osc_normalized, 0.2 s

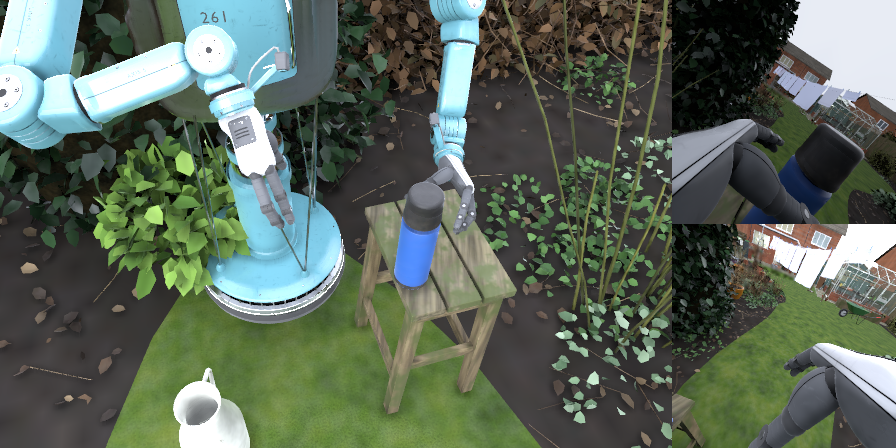R 460 3 937, 3 33 -94, 99 -15 -3, 96, tips 15 -12 123, 21 106 124, 4 106 125. L 413 307 748, 51 -83 -23, -85 -53 0, 96, tips 15 12 123, 21 -106 124, 4 -106 125. Camera 1009 -63 1491, -63 17 -76, 27 96 0

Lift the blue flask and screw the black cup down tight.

[-0.024, 0.032, -0.014, -0.080, -0.010, 0.105, -1.00, 0.000, 0.000, 0.000, 0.000, 0.000, 0.000, 0.000, 0.000, 0.000, 0.008, -0.016, -0.082, -0.090, -0.053, -0.001, -1.00, 0.000, 0.000, 0.000, 0.000, 0.000, 0.000, 0.000, 0.000, 0.000]
